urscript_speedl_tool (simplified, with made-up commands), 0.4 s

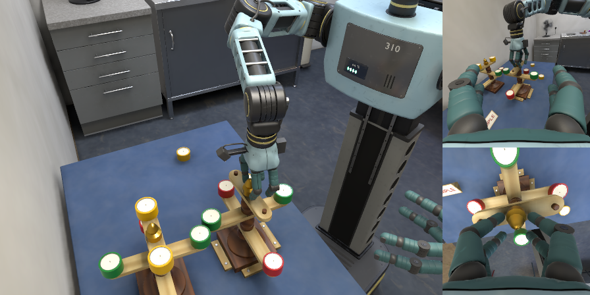R 76 577 549, 0 100 2, -25 -2 97, 35, tips 19 -25 131, 19 26 131, -19 25 131, -19 -25 131. L 290 476 362, -78 7 63, 63 13 77, 112, tips 19 66 131, 19 -66 131, -19 -66 131, -19 66 131. Base. Camera 808, -1 65 76, 100 1 0

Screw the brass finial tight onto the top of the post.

right: speedl(in_tool([0.016, 0.034, 0.001, 0.00, 0.02, -2.21]), a=5)
right: rq_move(176)
right: set_thumb([0.000, 0.000, 0.000])
right: set_index([0.000, 0.000, 0.000])
right: set_middle([0.000, 0.000, 0.000])
right: set_ring([0.000, 0.000, 0.000])
left: speedl(in_tool([0.000, 0.000, 0.000, 0.00, 0.00, 0.00]), a=5)
left: rq_move(0)
left: set_thumb([0.000, 0.000, 0.000])
left: set_index([0.000, 0.000, 0.000])
left: set_middle([0.000, 0.000, 0.000])
left: set_ring([0.000, 0.000, 0.000])
set_base([0.000, 0.000, 0.000])
